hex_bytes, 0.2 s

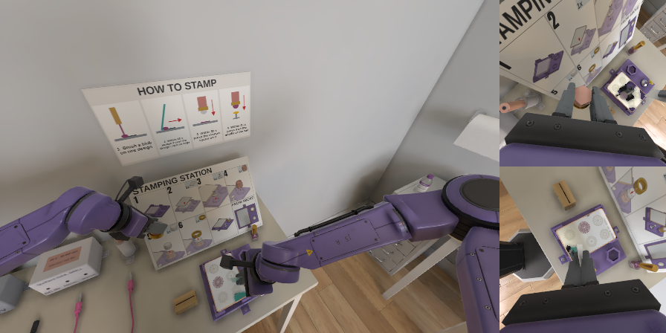R -22 568 213, -40 90 17, -12 -24 96, 4. L -269 469 318, 25 87 43, 87 0 -50, 30. Base. Camera 1464, 0 62 78, 100 0 0

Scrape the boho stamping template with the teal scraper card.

64E8DD732762778AC3FFF8869EF8E967B8D7A53B54800800800
